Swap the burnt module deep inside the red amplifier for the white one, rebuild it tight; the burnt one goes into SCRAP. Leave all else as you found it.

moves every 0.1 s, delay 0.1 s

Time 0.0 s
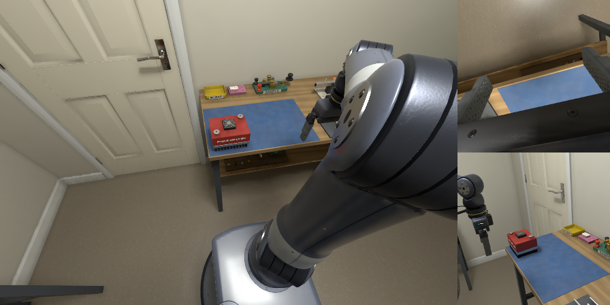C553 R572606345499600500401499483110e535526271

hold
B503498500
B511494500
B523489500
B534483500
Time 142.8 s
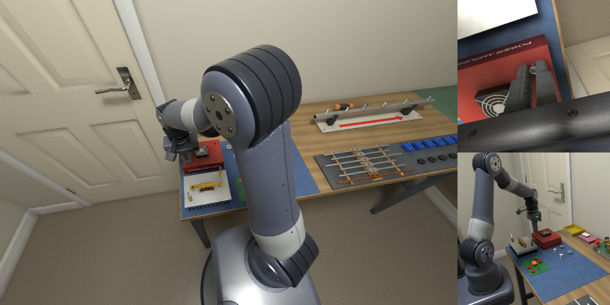C553 R460643346500600500402500481009e507534296

R500504500
R501502499
R501499500
hold
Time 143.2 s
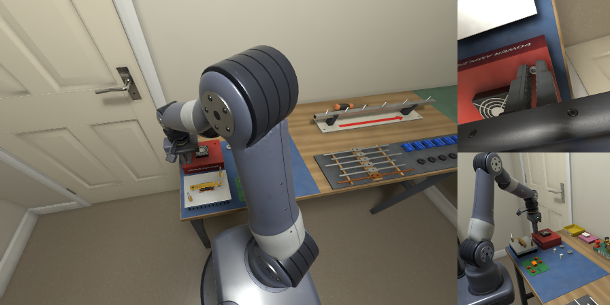C553 R460645346500600500402500481009e507534296

hold
hold
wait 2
R501500499500500500510
R501500499500500500508
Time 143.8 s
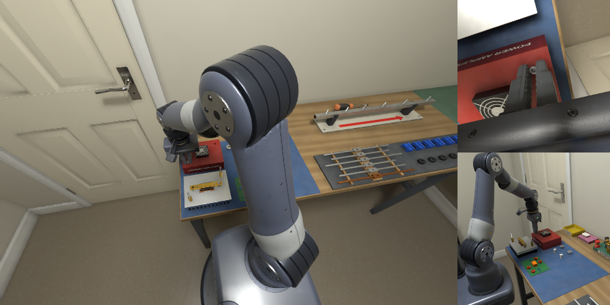C553 R460644346500600500402500481009e507534296

hold
hold
R501499500
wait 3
R501497499500501500500
R502488499500503500500
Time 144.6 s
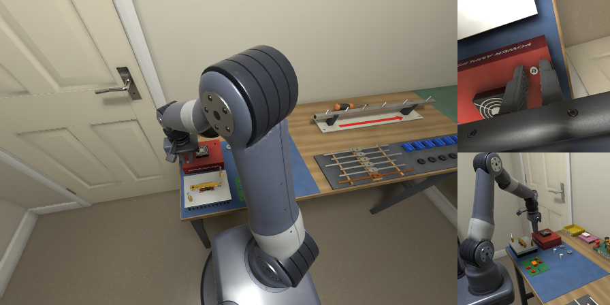C553 R460644346500600500402500481017e507534296

R505479496500505500500
R517473488500509500500
R529472479500513500500
R538477472500514500500
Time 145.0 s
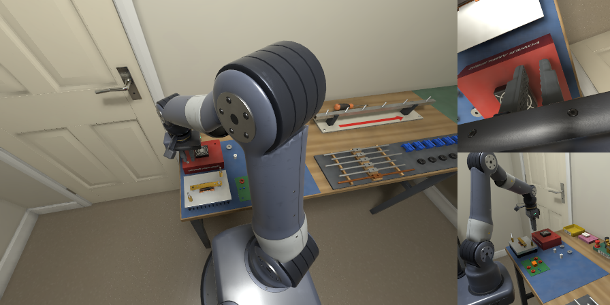C553 R465635342500600500400500492017e512531291

R541484468500514500500
R544492467500514500500
R543501468500514500500
R535514474499513500500
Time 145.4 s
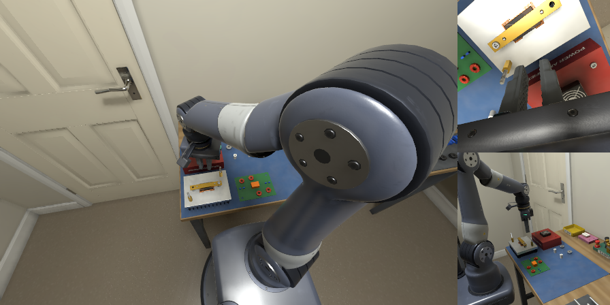C553 R482630329500600501401500513017e527526275

R523522482499511500500
R513520491
R505513497500502499500
R501507500
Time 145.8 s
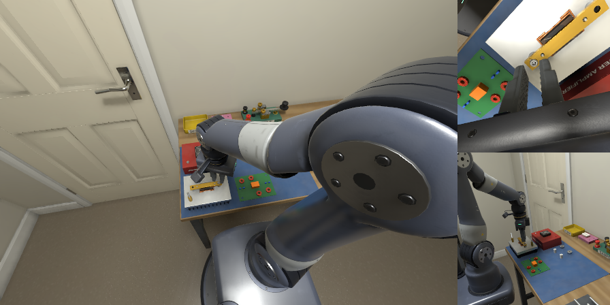C553 R491637323500600500403500526017e532525270

R500502500500500500500
hold
hold
R501501500
R501503500
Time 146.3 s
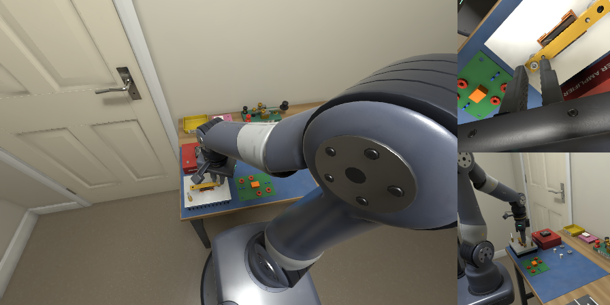C553 R491638323500600500404500526017e531525271

R501505501
R500506501
R500506501
R500505500
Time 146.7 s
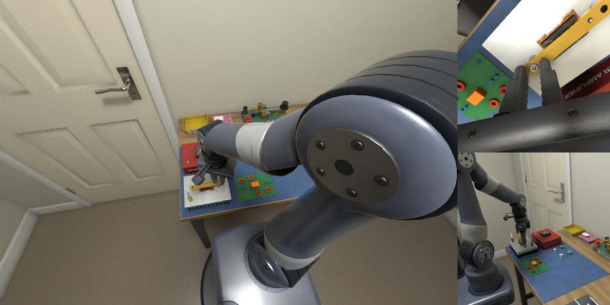C553 R491641323500600500404500526017e530525272

R501504500
R501503500
R501500500
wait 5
R500500500500500500483
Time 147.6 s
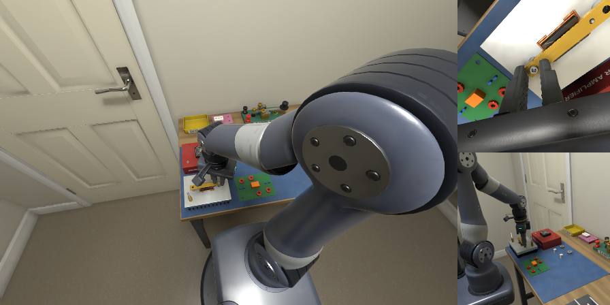C553 R491642323500600500403500526017e529525273

hold
R501500500
hold
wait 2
R501500500500479500500
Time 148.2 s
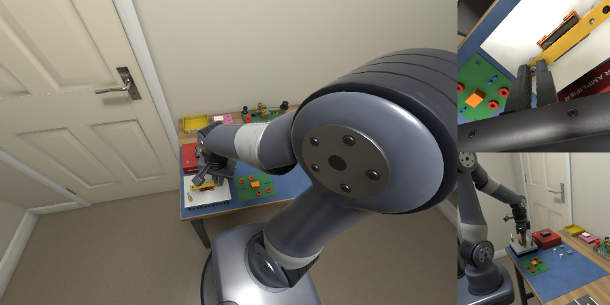C553 R491642323500600500403500526009e529525273

R501500500500457500500
R501500500500449500500
R501500500500449500500
R501500500500450500500
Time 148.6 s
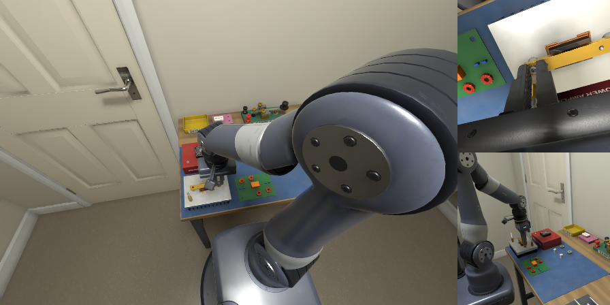C553 R491642323500600500403500476009e529525273

R501500500500450500500
R501500500500449499500
R501500500500448499500
R501500500500448499500
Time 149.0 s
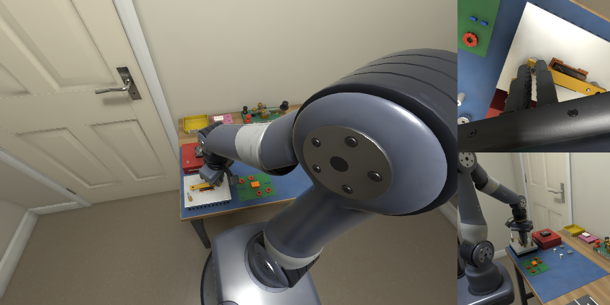C553 R491642323500600500446500416009e529525273

R500500500500449500500
R500500500500449500500
R500500500500450500500
R500500500500449500500
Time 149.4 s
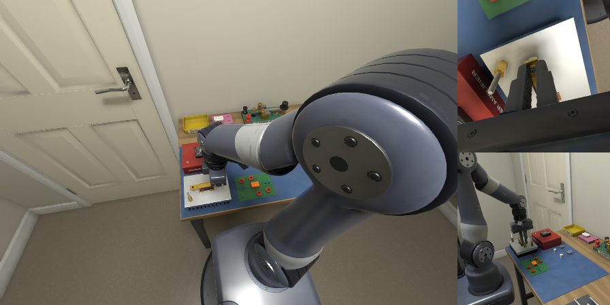C553 R491642323500600500520500402009e529525273

R500500500499449500500
R500500500499449499500
R500500500500449500500
R500500500500448500500
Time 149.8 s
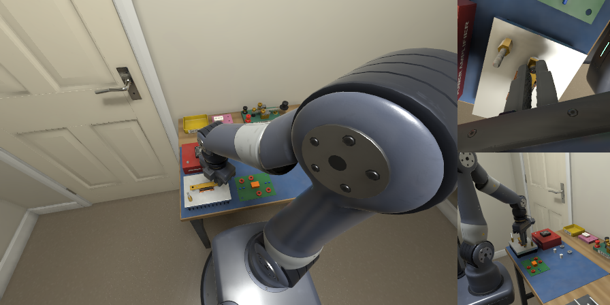C553 R491642323500600500582500443009e529525273

R500500500500449500500
R500500500500449500500
R500500500500453500510
R500500500500470500506
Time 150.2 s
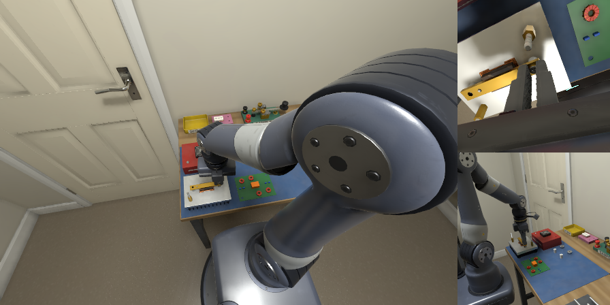C553 R491642323500600500599500515009e529525273

R500500500500489500500
hold
R501499500
hold
hold
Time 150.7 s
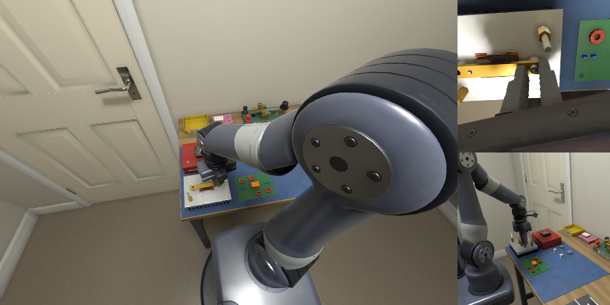C553 R491642323500600500591500541015e529525273

hold
R501500500500523500500
R501500500500546500500
R501500500500555501500
R500500500500556501500
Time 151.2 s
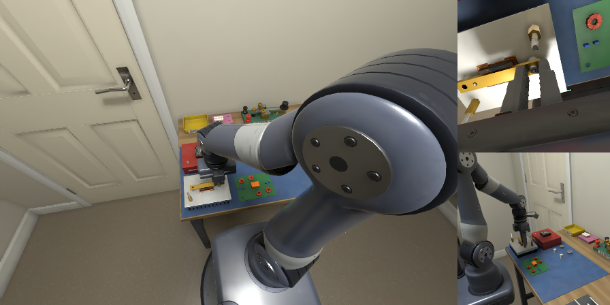C553 R491642323500600500598500519015e529525273

R500500500500556500500
R501500500500556500500
R501500500500556500500
R501500500500555500500
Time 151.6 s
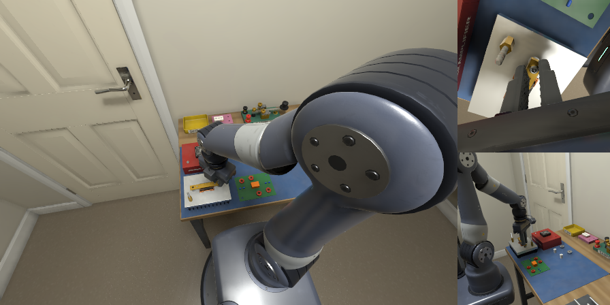C553 R491642323500600500573500432015e529525273

R500500500500555500500
R500499500501555500500
R500499500501556500500
R501500500500556500500
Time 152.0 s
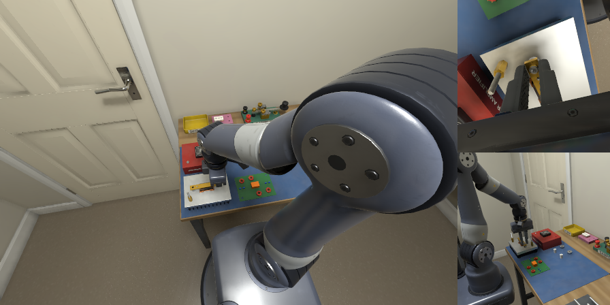C553 R491642323500600500510500401015e529525273

R501500500500556501500
R501500500500556501500
R501500500500555500500
R500500500500556500500
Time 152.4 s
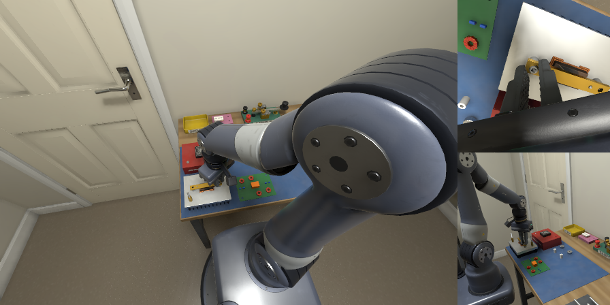C553 R491642323500600500426500433015e529525273

R500500500500556500500
R501500500500556500500
R501500500501556500500
R500500500501555500500
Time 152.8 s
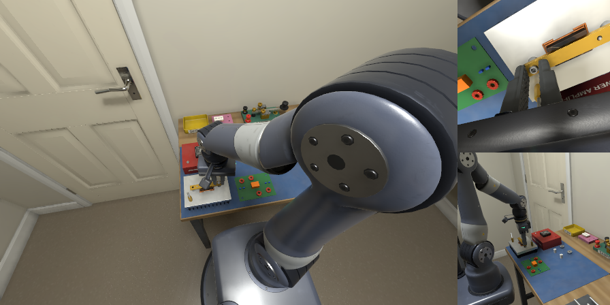C553 R491642323500600499400500500015e529525274

R500500500501556501500
R501500500500556501500
R501499500500555500500
R500499500500555500500
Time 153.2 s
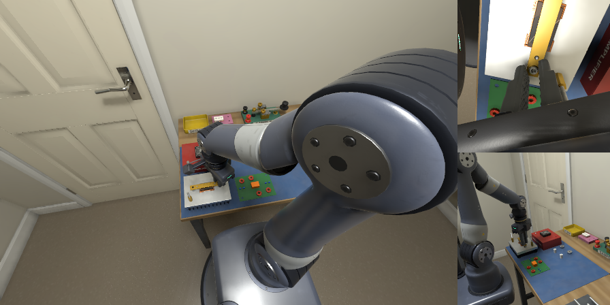C553 R491642323500600500441500581015e529525273

R500500500500556500500
R501500500501557500500
R501500500501556500500
R501500500500552501500
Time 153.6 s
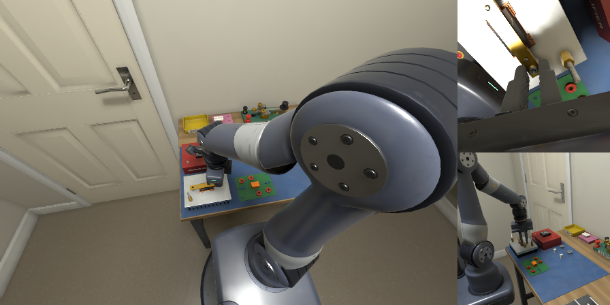C553 R491642323500600500520500598015e529525273

R501500500500532501500
R500499500500511500500
hold
R500500500500500500485
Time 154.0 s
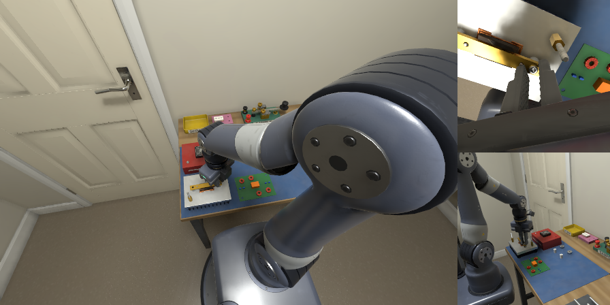C553 R491642323500600500564500576015e529525273

hold
hold
hold
hold
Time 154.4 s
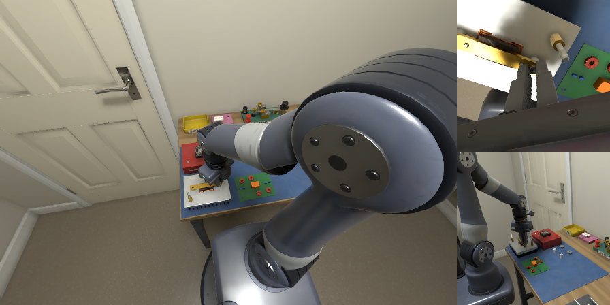C553 R491642323500600500565500576009e529525273

hold
R501500500500477500500
R501500500500454500500
R501500500500445500500
R501500500500445500500
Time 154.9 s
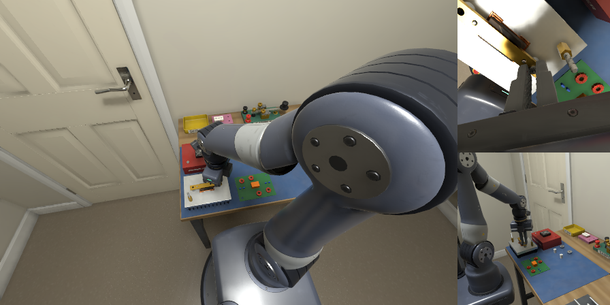C553 R491642323500600500526500597009e529525273

R501500500500444500500
R501500500500444500500
R501500500500445499500
R501500500500445499500
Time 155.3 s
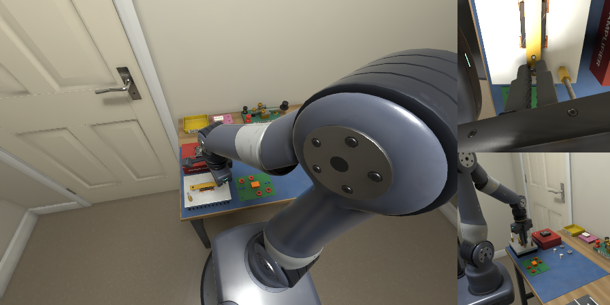C553 R491642323500600500446500584009e529525273

R501500500499444500500
R501500500499444500500
R501500500500444499500
R500500500500444499500
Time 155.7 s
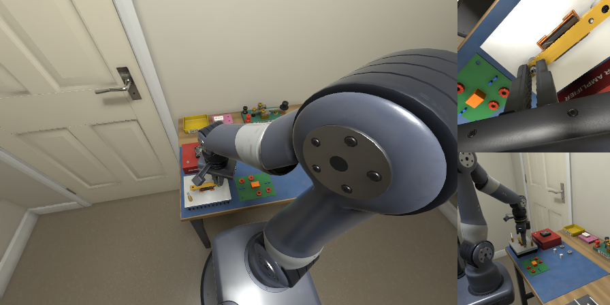C553 R491642323499600500404500527009e529525273

R500500500500444499500
R500500500500444500500
R500500500500444500500
R500500500499444500500
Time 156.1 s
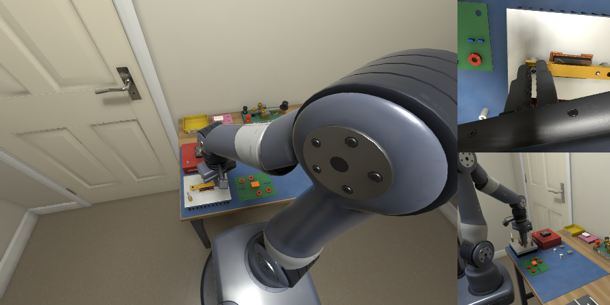C553 R491642323500600500421500438009e529525273

R500500500499444500500
R500500500500444500500
R500500500500445500500
R500500500500444500500
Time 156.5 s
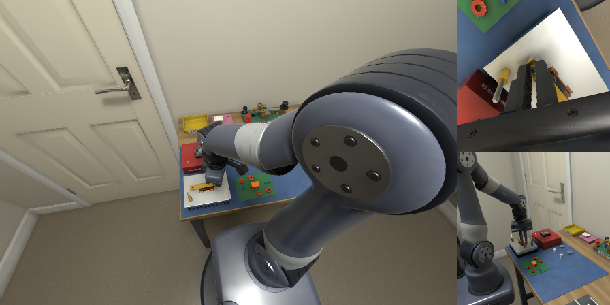C553 R491642323500600500493500400009e529525273

R500500500500444500500
R500500500500444500500
R500500500500445500500
R500500500499444500500
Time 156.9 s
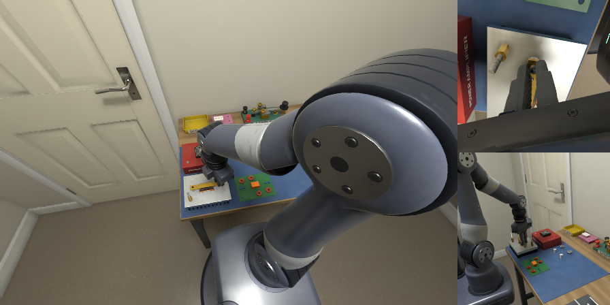C553 R491642323500600500570500428009e529525273

R500500500499445500500
R500500500500445500500
R501500500500444500500
R501500500500448500510
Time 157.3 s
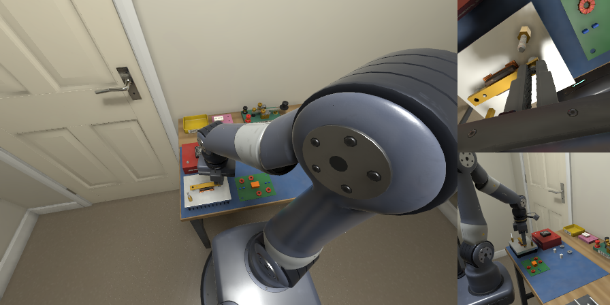C553 R491642323500600500600500503009e529525273

R501500500500467500506
hold
hold
R500499500500500500500
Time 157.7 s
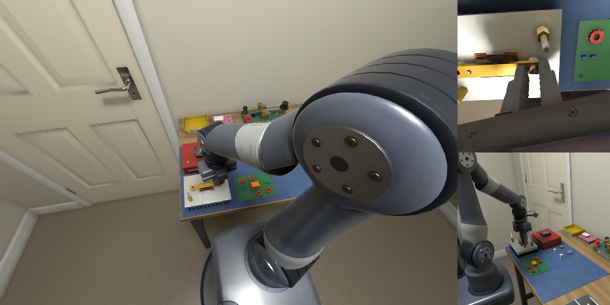C553 R491642323500600500591500541015e529525273

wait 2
R501500500
hold
R501500500500504500500
R500500500500523500500
R500500500500544500500
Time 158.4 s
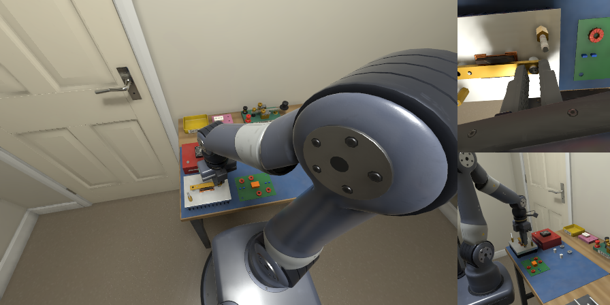C553 R491641323500600500592500539015e529525273

R501500500500554500500
R501500500500556500500
R500500500501555500500
R500500500501556500500
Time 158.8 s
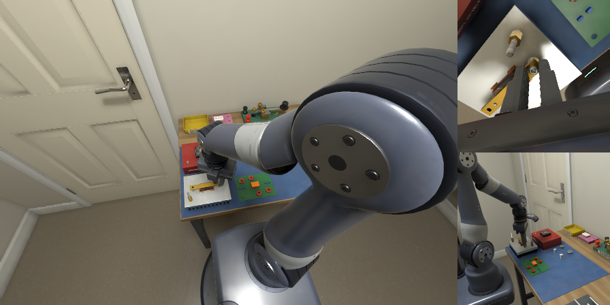C553 R491642323500600500591500459015e529525273

R501500500500556501500
R501500500500556501500
R501500500500556500500
R500499500500555500500
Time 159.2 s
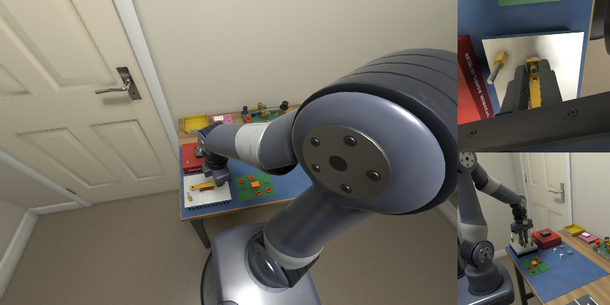C553 R491642323500600500530500405015e529525273

R500499500500556500500
R501500499500556500500
R501500500500555500500
R500500500501556500500
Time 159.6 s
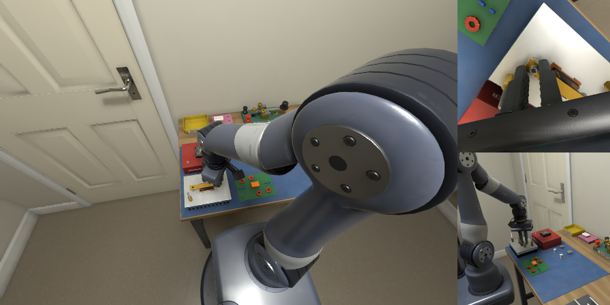C553 R491642323500600500450500414015e529525273

R500500500501556500500
R501500500500555501500
R501499500500556501500
R501499500500556500500
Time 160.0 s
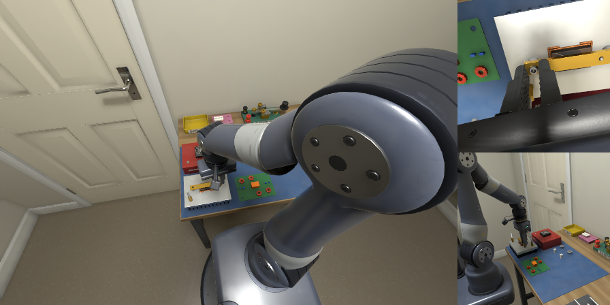C553 R491642323500600500405500469015e529525273

R500500500500556500500
R500500500500556500500
R501500500501556500500
R501500500501555500500
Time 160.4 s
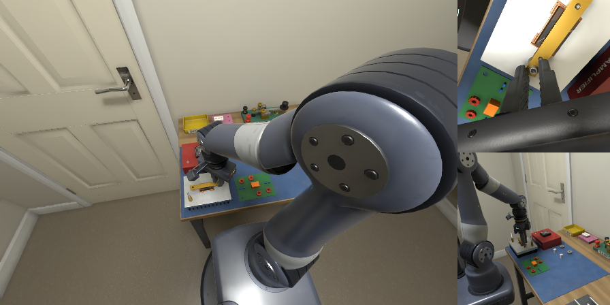C553 R491642323500600500419501559015e529525273

R501500500500555501500
R500499500500556501500
R500499500501556500500
R500500500501555500500
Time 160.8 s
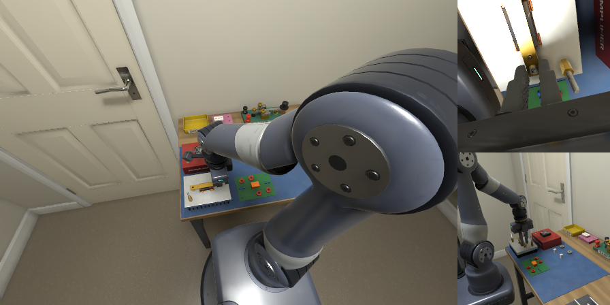C553 R491642323500600500489500599015e529525273

R501500500500556500500
R501500500500552500500
R501500500500533500500
hold
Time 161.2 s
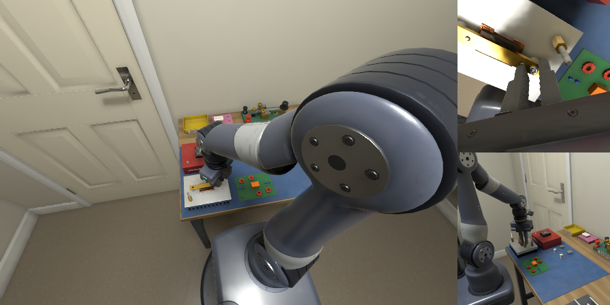C553 R491642323500600500556500583015e529525273

hold
R500499500500500500485
hold
hold
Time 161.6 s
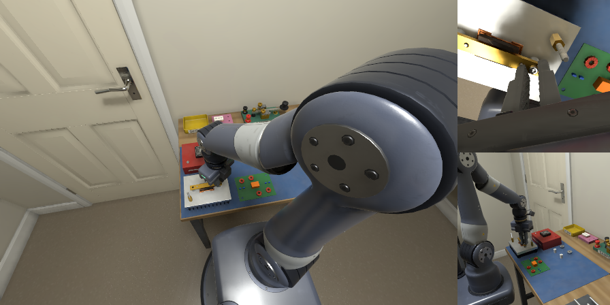C553 R491642323500600500565500576010e529525273

hold
hold
hold
R501500500500477500500
R501500500500454500500
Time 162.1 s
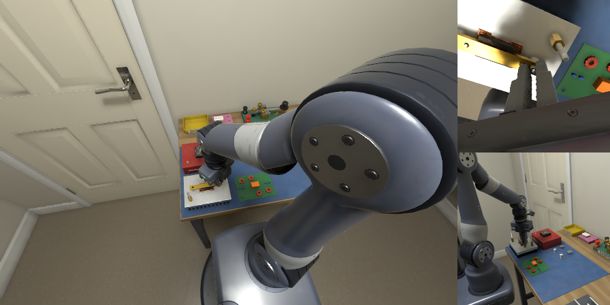C553 R491642323500600500561500579008e529525273

R501500500500445500500
R501500500500444500500
R501500500500444500500
R501500500499444500500
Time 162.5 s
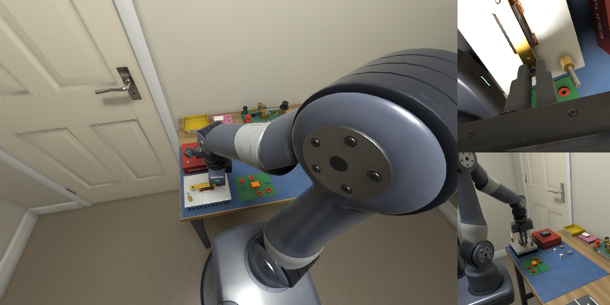C553 R491642323500600500485500599008e529525273

R501500500499444500500
R501500500500445500500
R501500500500444500500
R500500500500444500500
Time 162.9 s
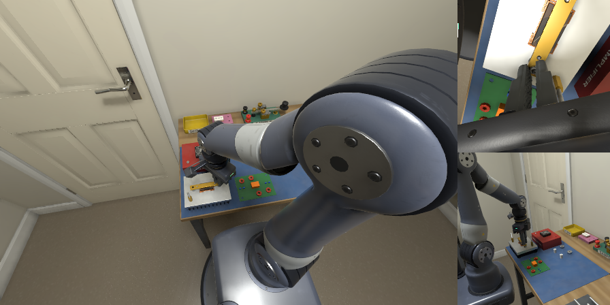C553 R491642323500600500417500555008e529525273

R500500500500444500500
R500500500500445499500
R500500500500445499500
R500500500500444500500
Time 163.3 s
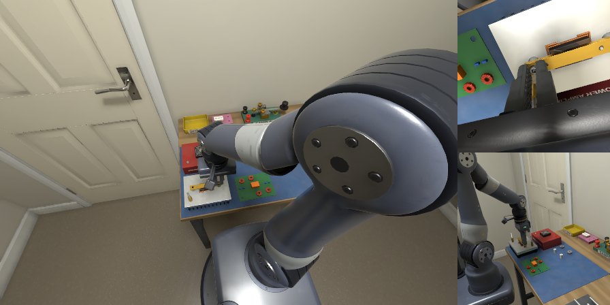C553 R491642323500600500403500475008e529525273

R500500500500445500500
R500500500500445500500
R500500500500445500500
R500500500500444500500
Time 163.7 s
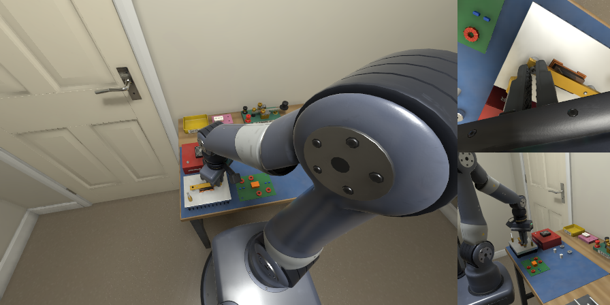C553 R491641323500600500453500412008e529525273

R500500500500443499500
R500500500500445499500
R500500500499444500500
R500500500499444500500
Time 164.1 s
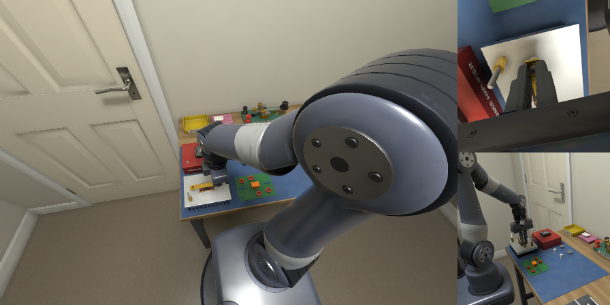C553 R491641323500600500534500406008e529525273

R500500500500445500500
R500500500500444500500
R500500500500444500500
R500500500500444500500
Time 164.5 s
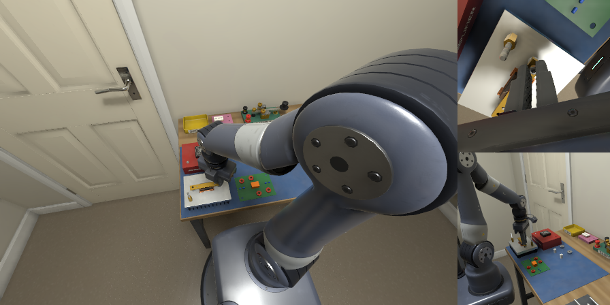C553 R491641323500600500588500453008e529525273

R500500500500444500500
R500500500500448500510
R500500500500467500507
hold
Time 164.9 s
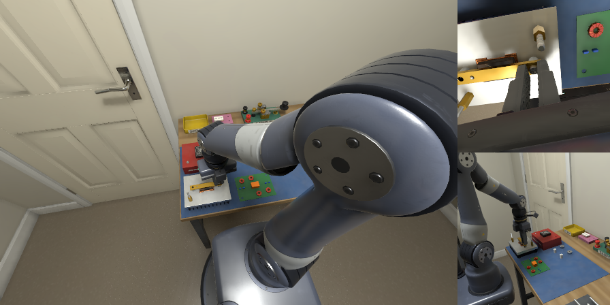C553 R491641323500600500593500538016e529525273

hold
R501499500500500500500
hold
R501500500
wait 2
R501500500500523500500
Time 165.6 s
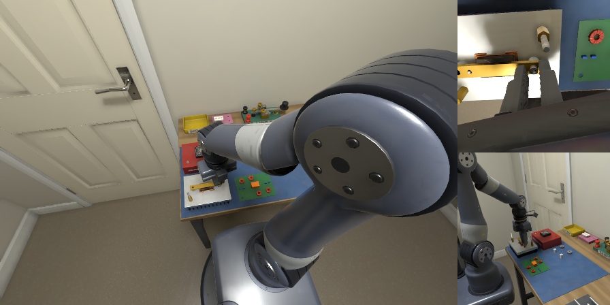C553 R491641323500600500591500541015e529525273

R501500500500546500500
R500499500500555500500
R500499500500555500500
R500500500500556500500
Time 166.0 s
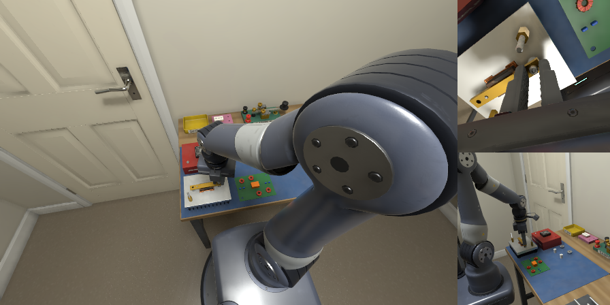C553 R491641323500600500598500479015e529525273

R501500500500556500500
R501500500500556501500
R501500500501556501500
R500500500501556500500
